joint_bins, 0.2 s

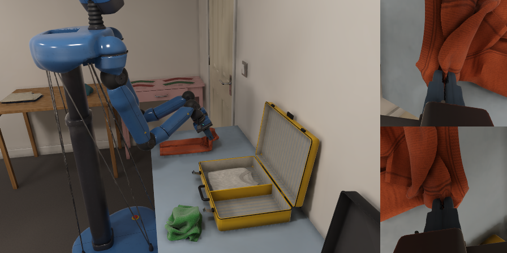R joints -28 13 101 -13 -90 -57, 559 -20 86, 47 -1 -88, 88 -13 46, 4. L joints -11 10 106 3 -88 -88, 575 108 87, 45 -14 -88, -88 13 -46, 6. Torso joints 646. Base. Camera 100 -1505 831, 21 89 -40, 97 -24 -4

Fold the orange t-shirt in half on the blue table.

127 126 132 127 127 129 0 128 126 132 128 127 128 13 128 121 129 128
